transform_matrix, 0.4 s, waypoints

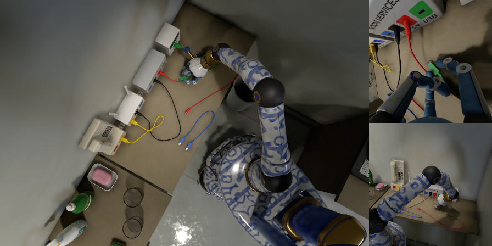R 620 -20 25, 26 60 -76, -30 -70 -65, 29, tips 0 29 102, 19 10 146, -16 7 145. Base. Camera 332 203 1360, 9 -7 -99, -64 -77 -1
matrix: 0.919 -0.296 0.259 0.620 -0.393 -0.696 0.601 -0.020 0.002 -0.654 -0.756 0.025; gripper: 0.029; thumb: 0.000 0.029 0.102; index: 0.019 0.010 0.146; middle: -0.016 0.007 0.145
base: 0.000 0.000 0.000

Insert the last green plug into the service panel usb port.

matrix: 0.919 -0.296 0.259 0.618 -0.393 -0.696 0.601 -0.018 0.002 -0.654 -0.756 0.016; gripper: 0.034; thumb: 0.000 0.029 0.103; index: 0.018 0.013 0.148; middle: -0.020 0.014 0.148
